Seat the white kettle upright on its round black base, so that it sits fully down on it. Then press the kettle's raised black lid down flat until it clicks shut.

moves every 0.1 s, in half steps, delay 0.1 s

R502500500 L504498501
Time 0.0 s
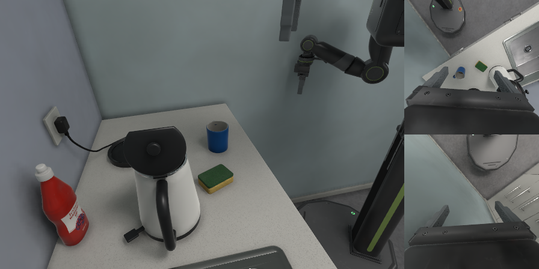C532 R619616522500600500458500409110e680586490 L549526384500600500458500409110e591443331

R502504500 L504504501
R502516500e498518501 L504516501e500516502
R504534501e500536502 L504532499e500536500
R504546501e500542502 L504544499e498542501
R501548502e502540500 L504546501e497538505
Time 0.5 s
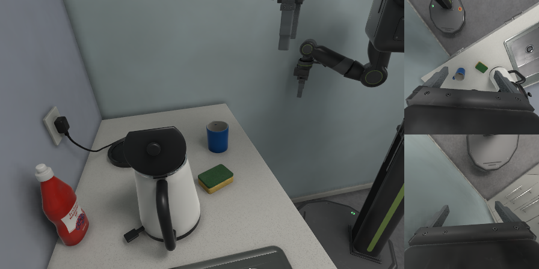C532 R620622522500600500458500409110e680590490 L549532383501600500458500409110e591447331

R501544502e500540500 L504544501e497536505
R504538501e498540500 L504538501e499536504
R504538501e498540500 L504536501e500536502
R502536500e498540501 L504532501e501538502
R502524500e495540505 L504522501e504536499
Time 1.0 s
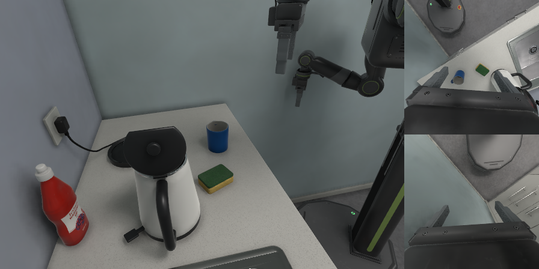C532 R619635522500600500458500409110e681603490 L549545384500600500458500409110e591460331

R502510500
L504500501
hold
hold
hold
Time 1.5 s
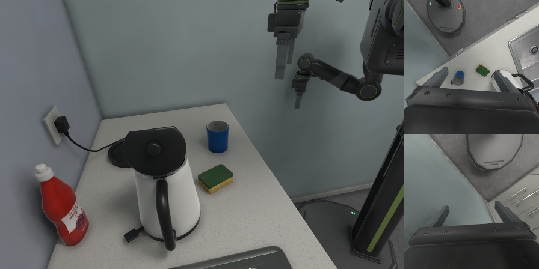C532 R619636522500600500458500409110e680606490 L549546384500600500458500409110e591463331

L493502488500502500460
L479506475500506498460
L463510457501512496460
L450514441499516496500
L442516429499518498462
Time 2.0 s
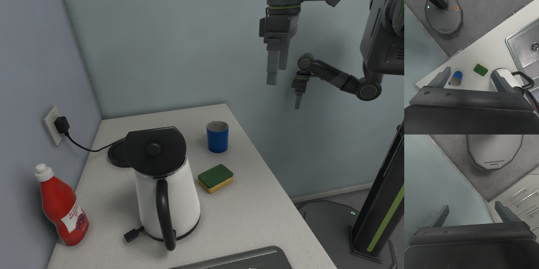C532 R619636522500600500458500409110e680606490 L542548377503600501452502412090e589470326

L442518423500520500500
L445518419502522500500
L446518416504522501500
L446520414503520503500
L450522413503520507500e497544485
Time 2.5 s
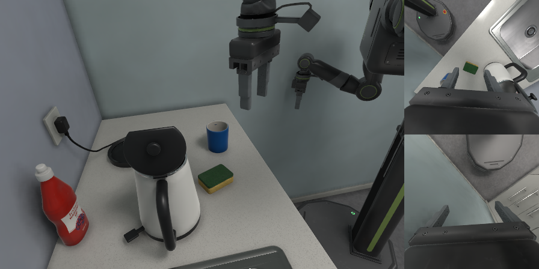C532 R619636522500600500458500409110e680606490 L523554352504600504434505425060e586489317

L450522413506522512500e498564481
L448522414507524514500
L447524420508526518500
L443528427510526521500
L442528439511526523500
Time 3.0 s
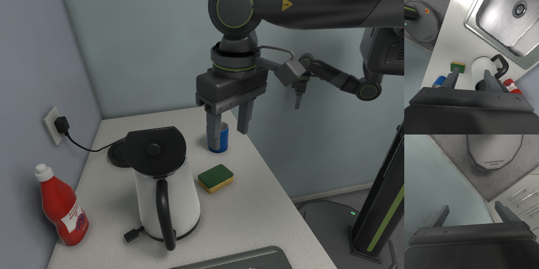C532 R619636522500600500458500409110e680606490 L509561331494599511420502440060e585504313

L443528452511526525500
L445528461510524527500
L446528467510524527500
L447530471510522527500
L450532476510522527500
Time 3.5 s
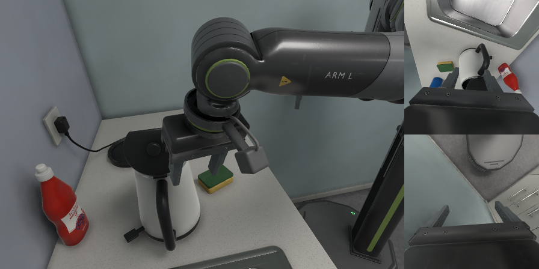C532 R619636522500600500458500409110e681606490 L492571318475593528409487462060e577527317

L455530481510520527500
L462526487509516525500
L475520492504512517500
L486512497502508511500
L496504501501504506500
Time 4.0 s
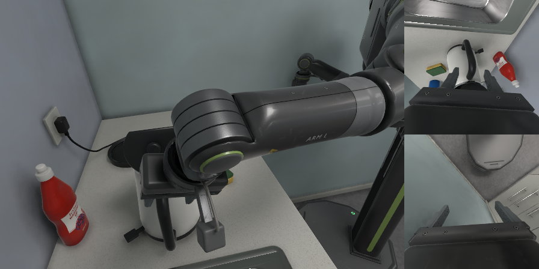C532 R619636522500600500458500409110e681606490 L482578315464585539407473473060e570533324

hold
hold
hold
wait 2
L505496503
L509494504
